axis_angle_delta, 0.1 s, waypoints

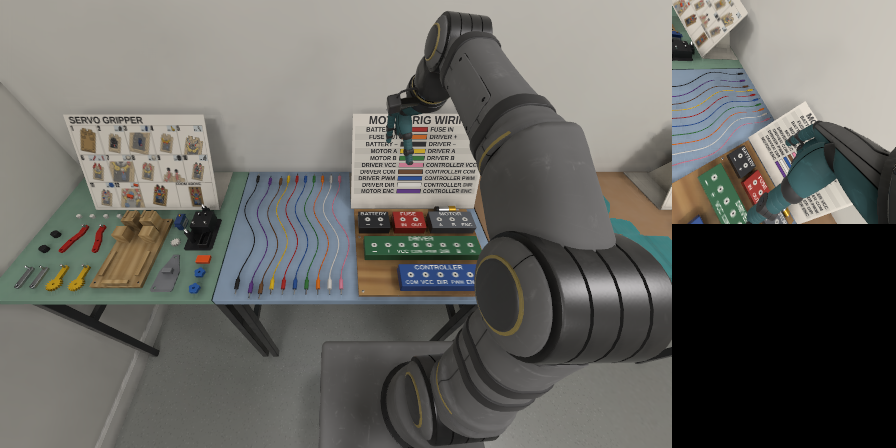R 469 33 369, -17 -6 -98, 95 25 -18, 60, tips 13 -11 103, 13 88 104, 5 37 62. Base. Head 0 52. Camera 14 159 703, 62 0 -79, 0 -100 0

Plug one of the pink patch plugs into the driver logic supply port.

position: -1.3 3.9 -10.5; rotation: 0.10 0.46 0.88 29.4; gripper: 6.0; thumb: 0.0 0.0 0.0; index: 0.1 0.1 0.0; middle: 0.0 0.0 0.1
base: 0.0 -0.1 0.0
head: -0.3 0.1
